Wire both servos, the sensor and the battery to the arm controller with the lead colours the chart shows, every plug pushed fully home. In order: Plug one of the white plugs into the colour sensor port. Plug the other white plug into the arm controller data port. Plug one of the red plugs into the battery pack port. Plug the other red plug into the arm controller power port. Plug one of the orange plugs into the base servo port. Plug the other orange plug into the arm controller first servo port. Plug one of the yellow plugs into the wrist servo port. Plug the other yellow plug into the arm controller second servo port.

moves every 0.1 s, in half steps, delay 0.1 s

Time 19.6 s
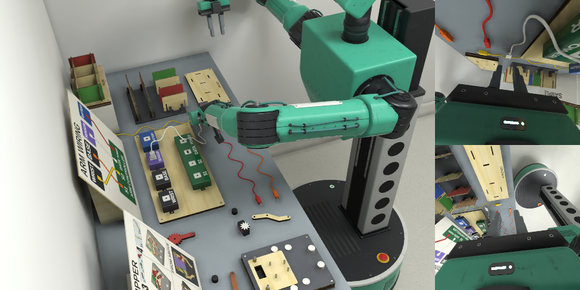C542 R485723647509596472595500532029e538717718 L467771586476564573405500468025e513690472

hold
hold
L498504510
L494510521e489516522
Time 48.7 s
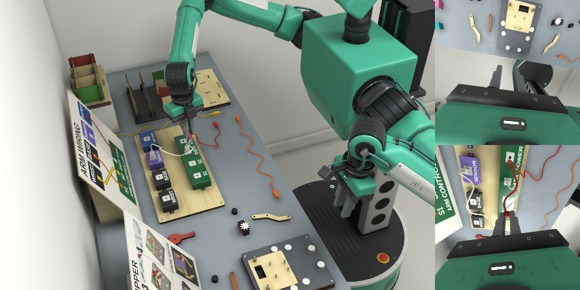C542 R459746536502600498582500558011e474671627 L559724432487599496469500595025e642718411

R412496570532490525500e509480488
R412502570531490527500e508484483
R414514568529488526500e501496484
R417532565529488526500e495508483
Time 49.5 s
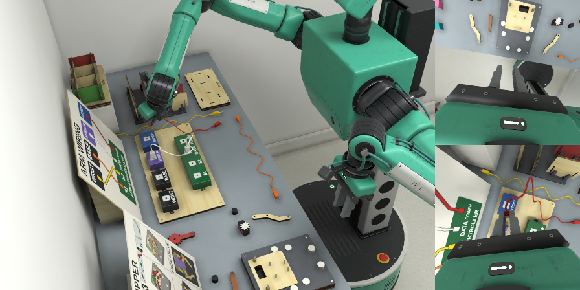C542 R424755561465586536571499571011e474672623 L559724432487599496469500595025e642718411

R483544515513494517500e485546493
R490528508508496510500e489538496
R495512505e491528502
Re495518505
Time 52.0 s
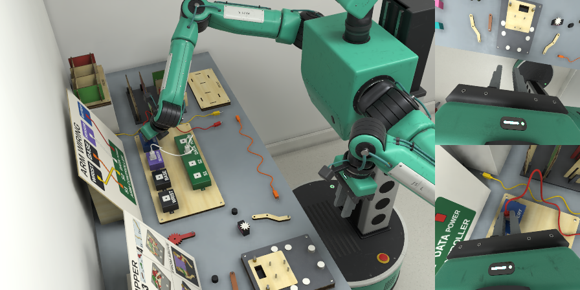C542 R419773565452576544567500574011e468688621 L560724432487599496469500595025e642718411

R502502502
R502500502
R502498502 L502496502
hold
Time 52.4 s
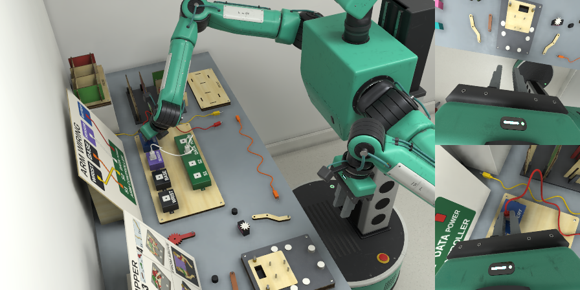C542 R419773565452577543567500574011e469688621 L559724432487599496469500595025e642718411

hold
hold
R502498502500500500514
hold
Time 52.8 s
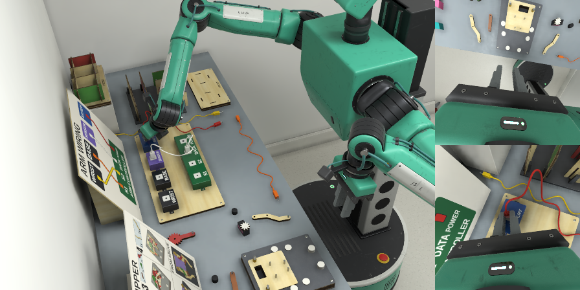C542 R419773565453577543567500574011e469688622 L559724432487599496469500595025e642718411

hold
hold
R504492499
R509484496
R517470489496496497500
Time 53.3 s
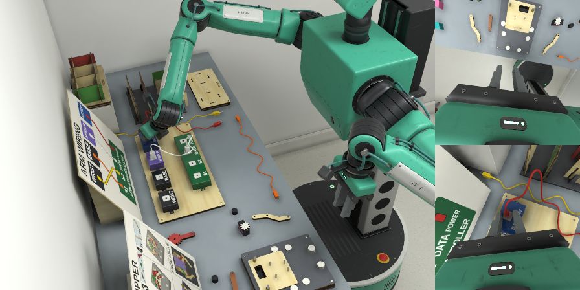C542 R419772565453577543567499574025e469687621 L559724432487599496469500595025e642718411

R522458482491492492500
R529446479487486485500
R533436476484478478500
R533428476481474474496
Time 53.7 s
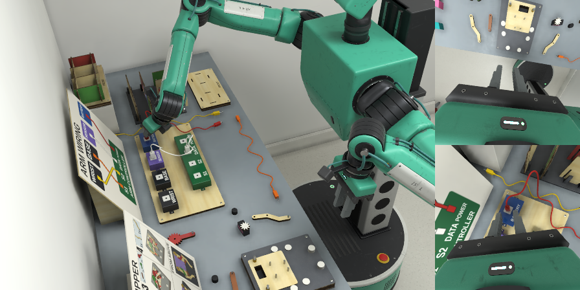C542 R423764561455582536562500578025e470683625 L559724432487599496469500595025e642718411

R533424476480472469500
R537426487479470465500
R549432502481468461500
R559448522483468462500
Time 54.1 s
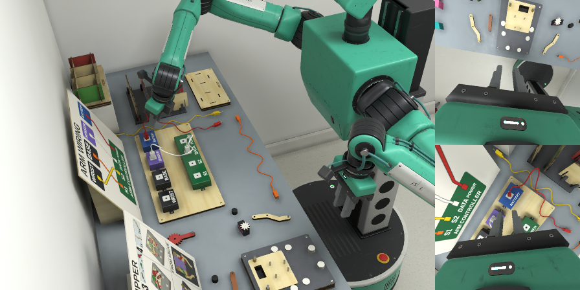C542 R431748556469594515544500590021e472678636 L559724432487599496469500595025e642718411

R566464538486468460500
R568480549488470459500e513516564
R569494553492470460500
R568506555494468458500
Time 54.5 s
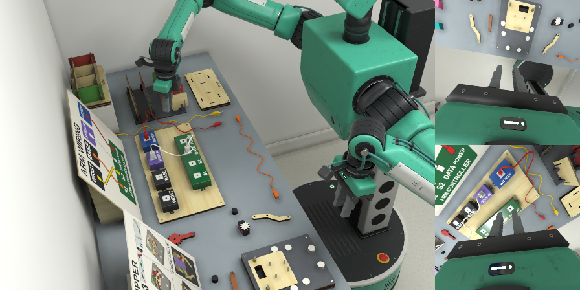C542 R444740563495600501522500598021e475679651 L559724432487599496469500595025e642718411

R564518556497468456500
R558532553499468457500
R555546548503468458500
R549556541505468458500e490540498
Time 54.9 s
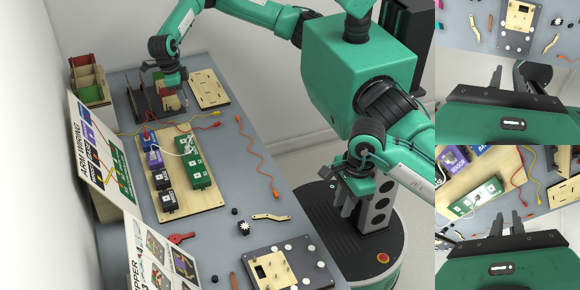C542 R457743574525597500498500600021e477687661 L559724432487599496469500595025e642718411

R541562537507470458500
R534566532509470459500
R531570529510468459500
R526564524512470464500
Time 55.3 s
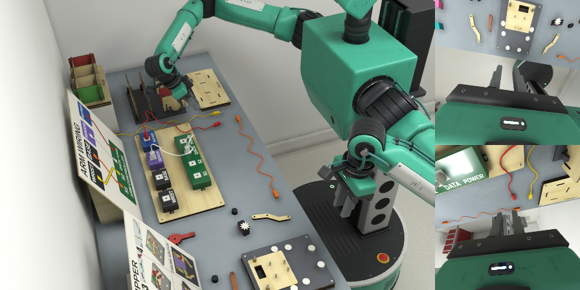C542 R466756581552585513475500597021e474696659 L559724432487599496469500595025e642718411

R521556519513472468500e478534447
R515542515511478476500e483514452
R512528511508484481500e487504456
R507516507506490489500e493502474
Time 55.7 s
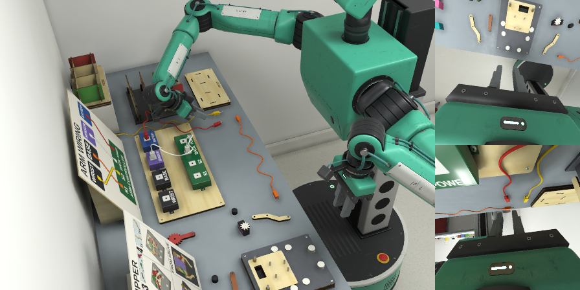C542 R470769585566568532456500590021e470704650 L559724432487599496469500595025e642718411

R503506505e497502487
R502502502e499502496
R502500502
hold
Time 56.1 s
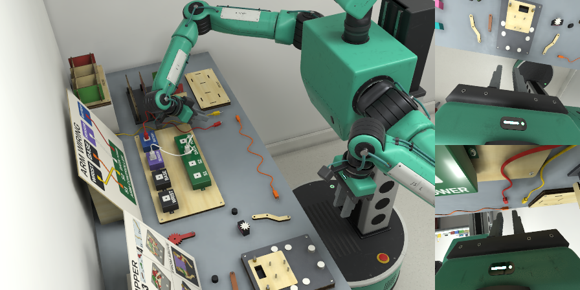C542 R471771586568564537452500588021e469704646 L559724432487599496469500595025e642718411

hold
R511504506
R522510513
R533518517
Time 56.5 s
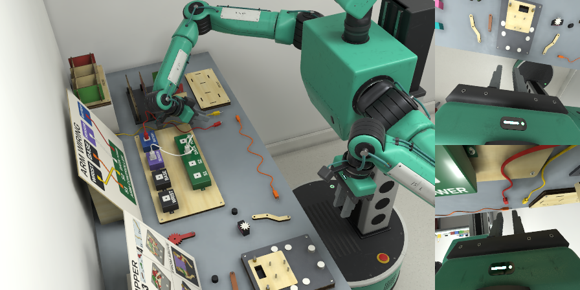C542 R472772587567564537453500588021e469704647 L559724432487599496469500595025e642718411

R541528521498498500500
R537540520
R529544516500498500500e502518509
R519534508e498514498
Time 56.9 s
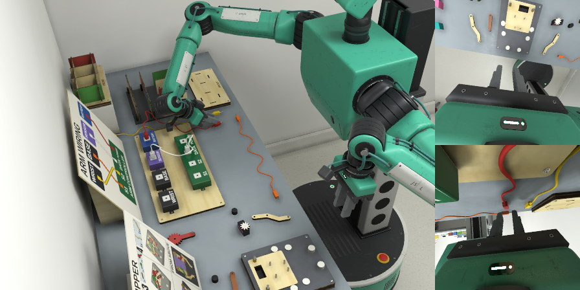C542 R480779590567564537452500588021e471707652 L559724432487599496469500595025e642718411

R509522504e499508494
R504514503
R502512502
hold
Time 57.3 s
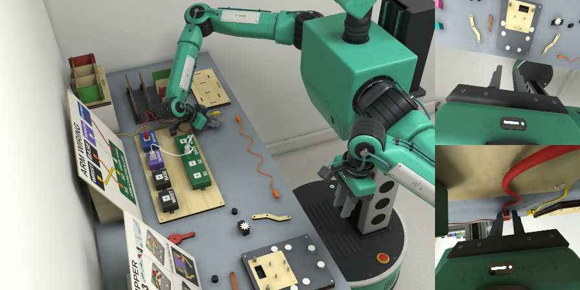C542 R481784591567564538451500587021e470709651 L559724432487599496469500595025e642718411

hold
hold
R500504500
R500502500500500502479
hold
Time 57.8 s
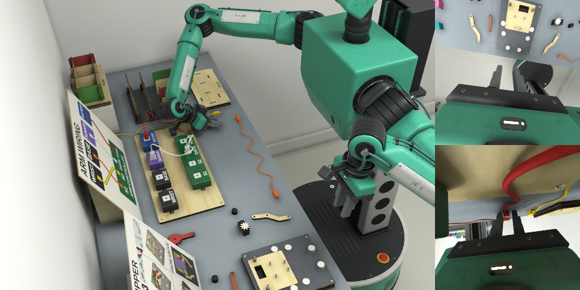C542 R481784591567563538451500587020e470709651 L559724432487599496469500595025e642718411

hold
hold
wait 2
R498490502
R496476501498500502500
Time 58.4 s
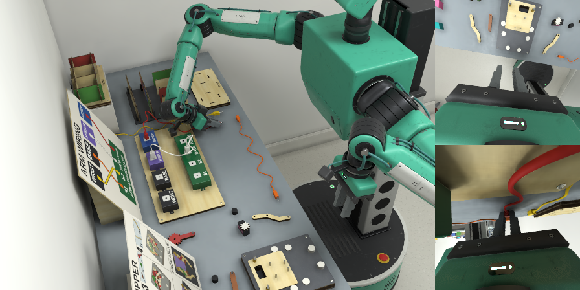C542 R481784591567564538451500587011e470709651 L559724432487599496469500595025e642718411

R496458497494498509500
R497442495490496516500
R493426493485494525500e513442525
R488418487481492533500
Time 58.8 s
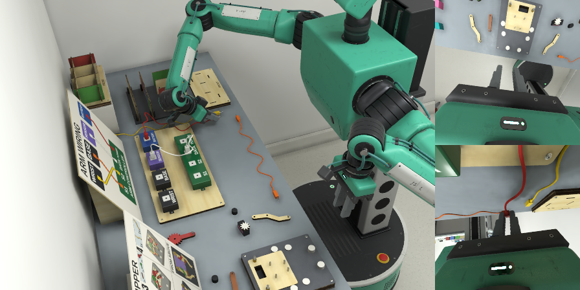C542 R480774590560571535449500586011e471705654 L559724432487599496469500595025e642718411

R482418480478492538500
R473424474473490539500
R464434466471490541500
R459444459471490541500
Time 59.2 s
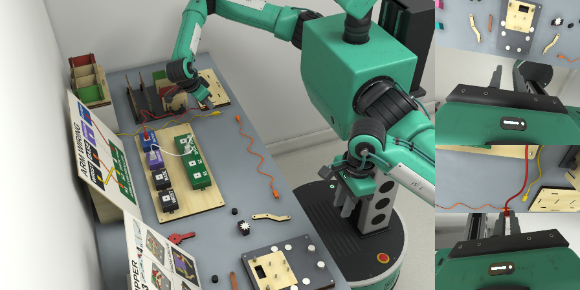C542 R475757585535590524443500582011e475692661 L559724432487599496469500595025e642718411

R454458454471490541500e511470508
R451470451469490541500
R449482451467490540500
R451494451468488538500
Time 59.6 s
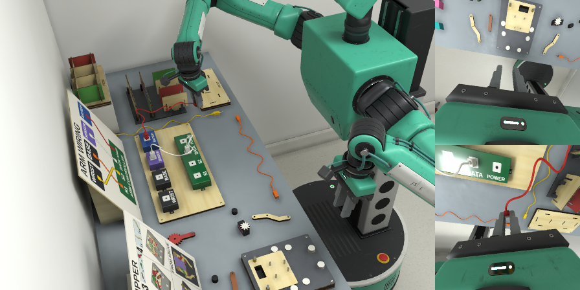C542 R465749574505600504437500578011e478686663 L559724432487599496469500595025e642718411

R450512453468490538500
R454526456466490538500
R462542466464490537500e508538530
R473554474464490537500
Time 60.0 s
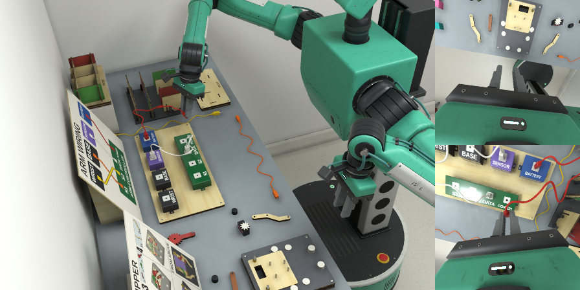C542 R455752564479596480431500573011e479690667 L559724432487599496469500595025e642718411

R485558485466490534500
R495552493470492528500
R500540498478494520500
R502528500485496513500
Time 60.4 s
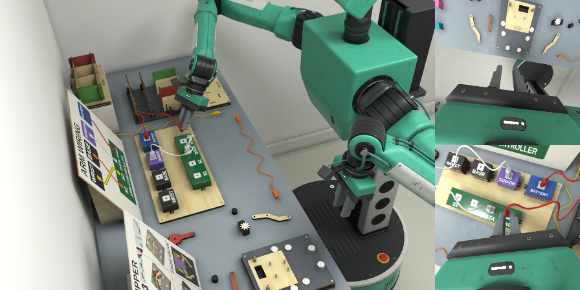C542 R452763561460581457427500568011e481700675 L559724432487599496469500595025e642718411

R502514502493498507500
R502506502497498504500
hold
hold
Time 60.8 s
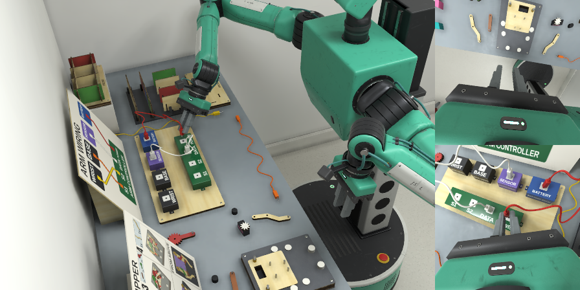C542 R451766561457577453425500567011e483705678 L559724432487599496469500595025e642718411

hold
hold
hold
hold
R502510502
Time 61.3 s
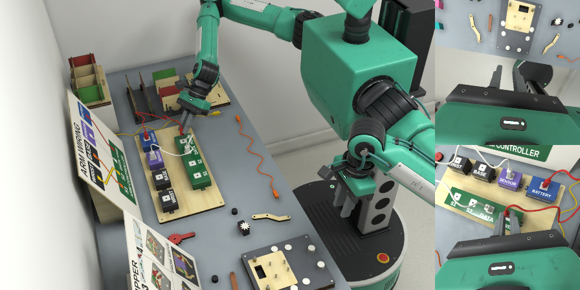C542 R451766561457577453426500567011e483705678 L559724432487599496469500595025e642718411

R502520502
R502520502
R502512500
R502510500
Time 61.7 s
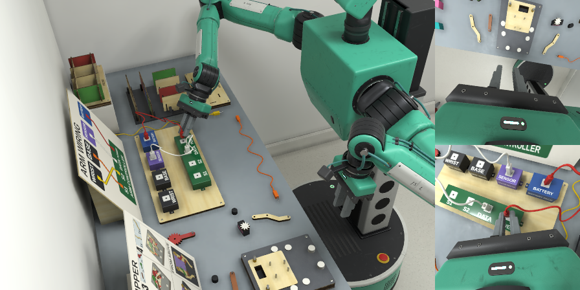C542 R451770561457577453426500567011e483707677 L559724432487599496469500595025e642718411

R502510502
R502510502
R502508502
hold
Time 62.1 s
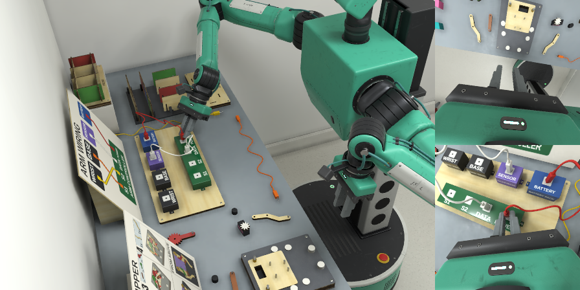C542 R451772561457577453426500567011e483708677 L559724432487599496469500595025e642718411

hold
hold
R502510502
R502518502
R502522502500500498500
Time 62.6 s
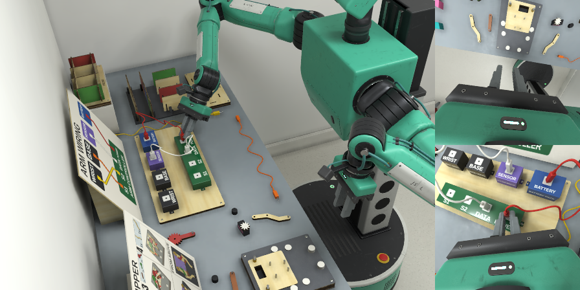C542 R451772561457577452425499567011e483709677 L559724432487599496469500595025e642718411

R502524502
R502522502
R502516502
R502510502
R502502502
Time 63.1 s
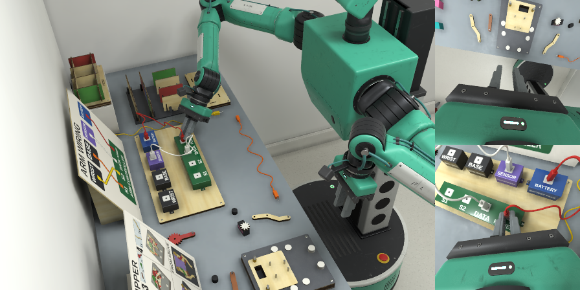C542 R451774561456576452425499567011e483710677 L560724432487599496469500595025e642718411

R502498502
R502496502
hold
hold
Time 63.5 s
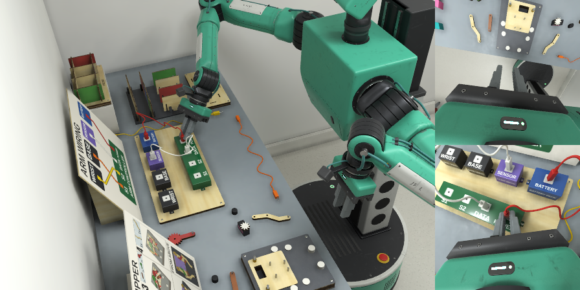C542 R451774561458577453425500567011e483710677 L559724432487599496469500595025e642718411

hold
R502496502500500500514
hold
hold
hold
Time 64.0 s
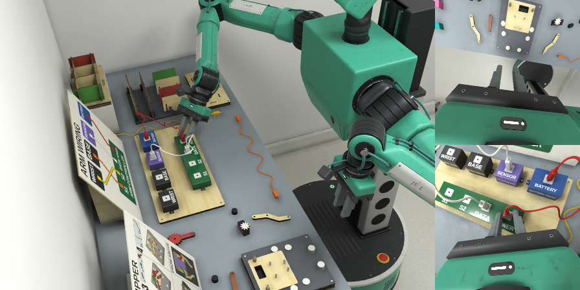C542 R451773561458577453425500567025e483709677 L559724432487599496469500595025e642718411

R505492505e502490502 L498500512500496498496
R512480513 L494500529501490494500
R522462523500502500500 L488502551504484491500
R530446533503506496500 L479504573504480489500
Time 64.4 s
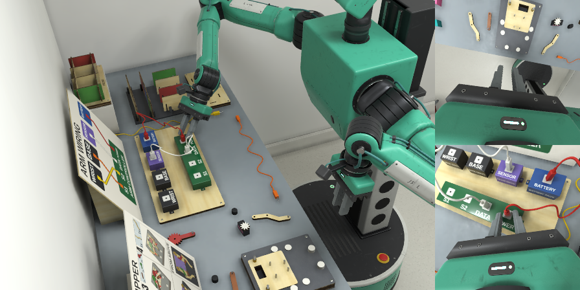C542 R452772562458577453425500567025e483707678 L558724434489599496465500594021e641716410

R540432543506508493500 L470504594507476485500
R548422553508510491500 L465506611510472484500
R552416564510514490500 L462506623512468482500e399394493
R551418572513516488500e544458542 L462506627512468482500e393390502
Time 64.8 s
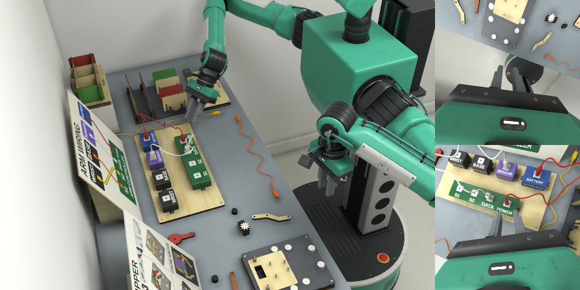C542 R459760569458580457429500570025e489701686 L553726450498600499452500588021e627700406

R545420579513516486500 L462506625513468484500
R537422585511516486500 L462508625515468485500
R532428590511518484500 L460508624517468487500e387426532
R530432594511518484500 L460508626517468487500e388434538
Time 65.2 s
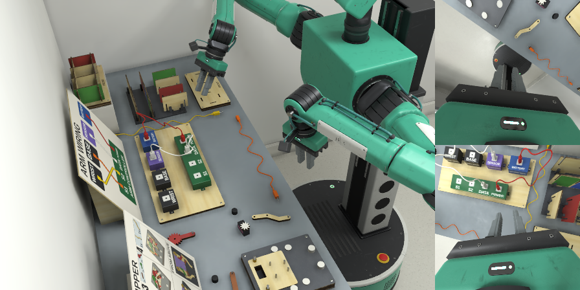C542 R469743584461586468437500578025e501695696 L544727476510599508433501574021e603679409

R529440598511516484500 L460506624517468489500e393446541
R529452604511516484500 L460506624519468490500e397458546
R531464608510518484500 L458508622520468490500e402466549
R532472611510518484500 L458508622520468492500e406474552
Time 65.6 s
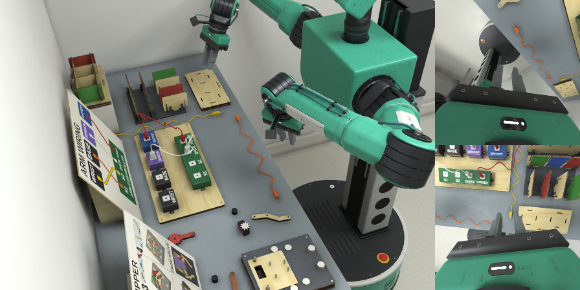C542 R475729608469593481448500585025e514697707 L534730505516596524416501554021e579666418

R534480613510518484500 L458510622520468494500e409482555
R534488613510518484500 L459516620522466494500e415488558
R531492608510516484500 L460528616522466494500e417496556
R527494595507514485500 L460538612521468496500e418502561
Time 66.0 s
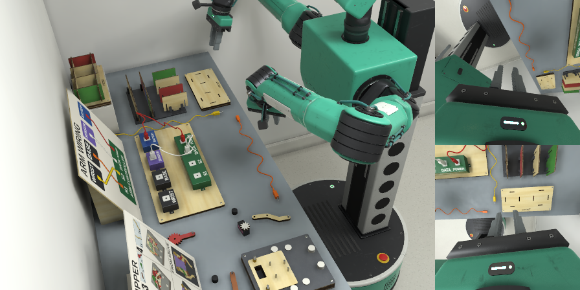C542 R482725631478597489459501591025e530707716 L525733531515590540406501533021e560661430

R523496576505512487500 L461550608523468499500e421504565
R519498557504510491500 L462560603523468499500e424502570
R513498535503506495500 L466568597522468501500
L466572593522466502500
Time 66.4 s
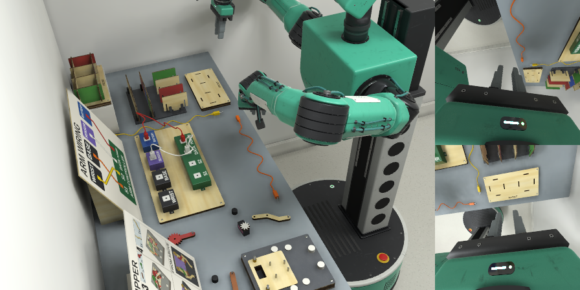C542 R486724649486599494467501595025e540715719 L516744554507583555401501510021e542661444

L468574594522466502500e437460644
L469576592522468504500e445454678
R502498500 L468570583521470506500e455472681
L470560567517470508500e465498652
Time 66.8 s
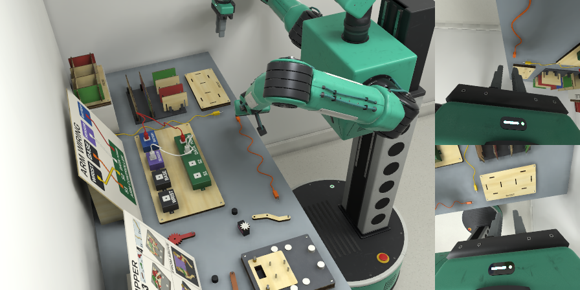C542 R487724650487599495468501595025e542715719 L510760575493573568401502487021e528654473

L479544551515476507500e470518606
L485530534511482506500
L492516519507490504500
L498506510
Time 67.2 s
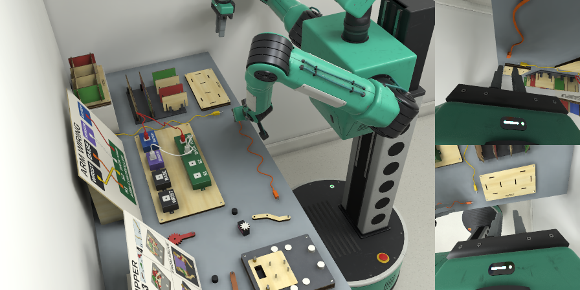C542 R487724651487599495468501595025e541715719 L505771587478565572405500470021e521657497

L500502502
L500500500500500502500
hold
hold
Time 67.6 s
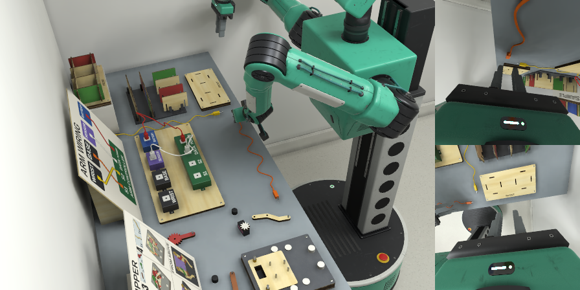C542 R487724651487599495468501595025e541715719 L504772588476564573405500469021e520658499

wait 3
R503496496 L503498496
R503496495 L503498495
hold
hold
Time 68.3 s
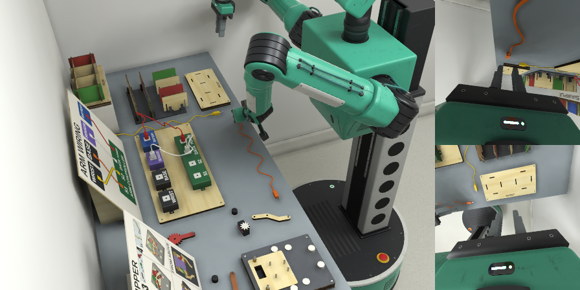C542 R487724650487599495468501595025e541715719 L504772588476564573405500469021e521657499

hold
L500504510
L496510522500502500500
L491518533500504500500e481534512
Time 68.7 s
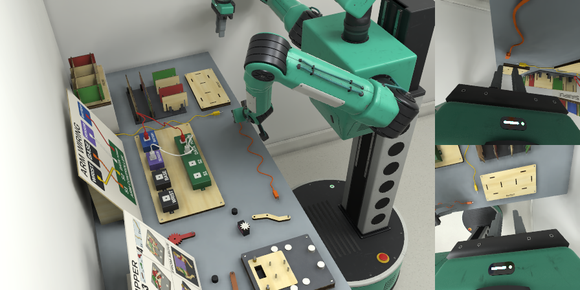C542 R487724650487599495468501595025e541715719 L504772588476564573405500469021e520658499

L490526539500506500500e475546511
L490536537500506500500e472554517
L492542529500506500500
L497534516
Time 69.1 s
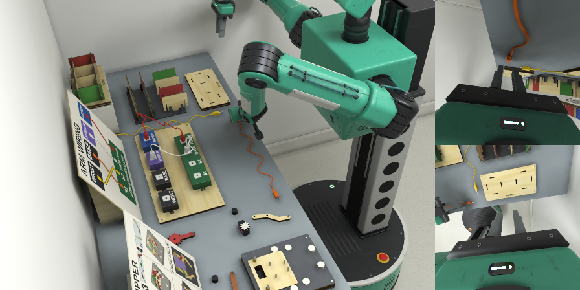C542 R487724650487599495468501595025e541715719 L501778596479565573404500472021e516666503

L501520506
L502512500502502502500
L502510498
L500506498500500500500
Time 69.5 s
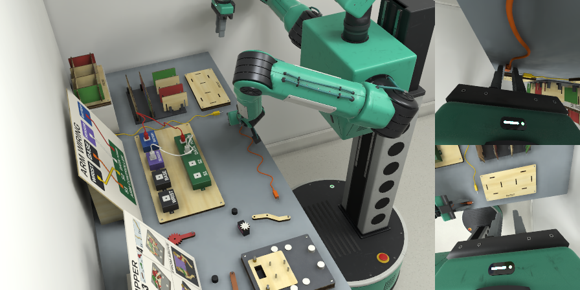C542 R487724650487599495468501595025e541715719 L501784599480564574403500475021e513673504

hold
L502504498498500500479
hold
hold
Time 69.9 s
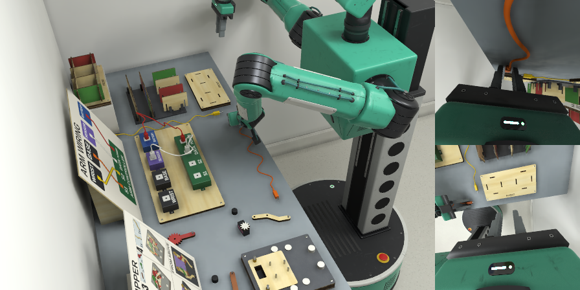C542 R487724650487599495468501595025e541715719 L501784598481564574403500475014e512674503

hold
hold
hold
L501488496
L498468489
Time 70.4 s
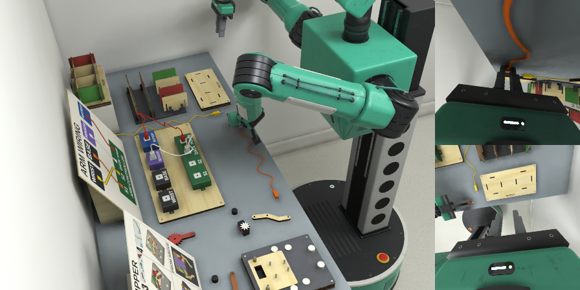C542 R487724650487599495468501595025e541715719 L501784598481564574403500475011e512673503

L497440485494500499500
L496420481486504497500
L488402471478508496500
L478394459473508494500
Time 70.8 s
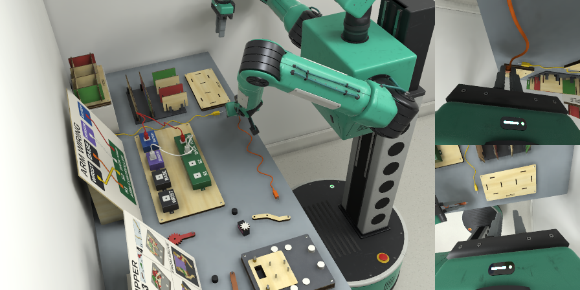C542 R487724650487599495468501595025e541715719 L499771595483570570403499477011e518662500

L465400444469510494500
L453412431467512493500e534468435
L439434420465512493500e515496440
L430454412462512494500e503508458
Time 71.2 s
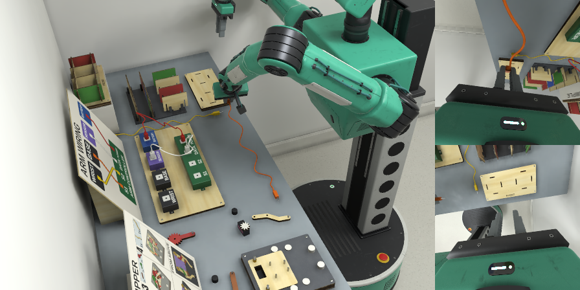C542 R487724650487599495468501595025e541715719 L491751582491585553401499484011e528648489

L428468412462512496500e492520472
L426476411462510496500e488520489
L426480411462510496500e482524498
L426482411462512498500e478526506
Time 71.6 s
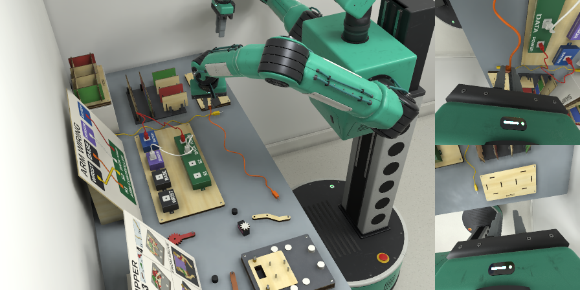C542 R487724650487599495468501595025e541715719 L477745566497595531400500491011e528650482

L426484411461512500500
L426484411461512500500e479522522
L428482412461512502500e477528522
L428484412461510502500e477526530
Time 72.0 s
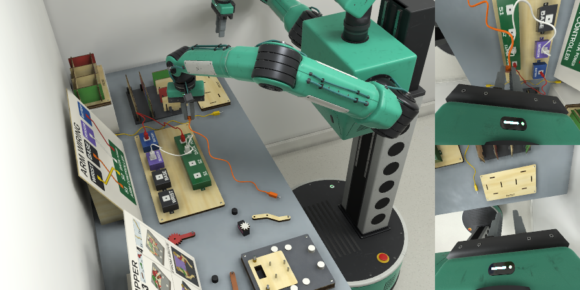C542 R487724650487599495468501595025e541715719 L460740545500600501400500500011e525655483

L426488411461510502500
L428492414460512504500e473536531
L433514419462512504500e465556519
L438540424462512506500e459574512
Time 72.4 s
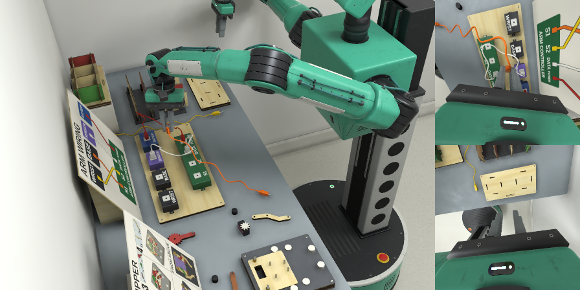C542 R487724650487599495468501595025e541715719 L444738527498596474400500508011e520660489

L454574444462512506500e460582516
L472596466462512506500e461590521
L488596487464512507500e465590521
L498582500470510506500e474582517
